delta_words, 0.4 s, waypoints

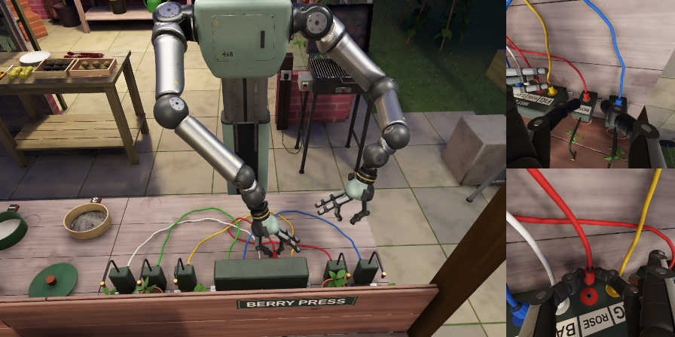R 66 988 627, 30 90 -32, 95 -26 17, 10, tips 0 -16 145, 23 87 141, 0 12 147, -23 78 145. L 306 878 683, -27 91 -32, 96 26 -8, 28, tips 0 24 145, 23 -103 129, 0 -22 146, -23 -102 129. Base. Camera 1037, 0 69 73, 100 1 0

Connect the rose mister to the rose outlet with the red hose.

R up 3 near 11 tipaway 0 close 10t500511496i500501500m500480490r500500500 L right 0 close 1t500499500m500500500r500500500 B500500499
